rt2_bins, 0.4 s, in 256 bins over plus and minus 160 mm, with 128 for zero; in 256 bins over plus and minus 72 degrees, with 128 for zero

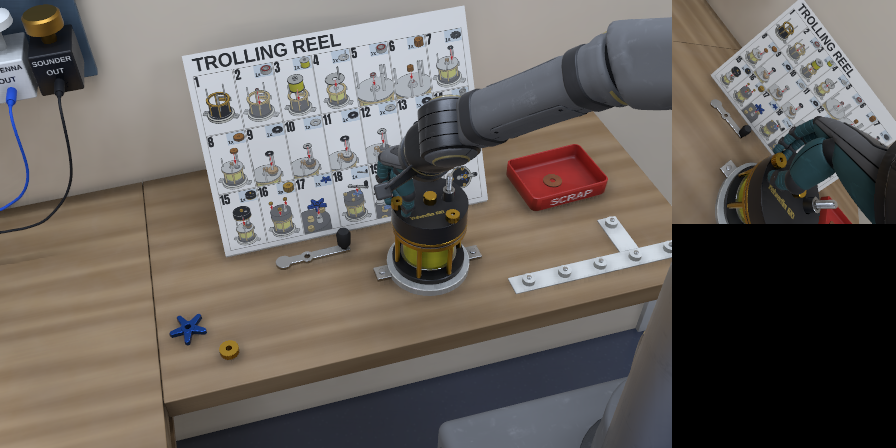R 487 137 959, -1 -1 -100, 99 15 -1, 19, tips 9 22 104, 20 54 105, 5 55 105. Base. Camera -220 350 1658, 70 -13 -70, -23 -97 -6

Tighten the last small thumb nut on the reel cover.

0 129 127 129 128 127 203 186 130 128 129 128 129 128 128 129 128 128 128 128
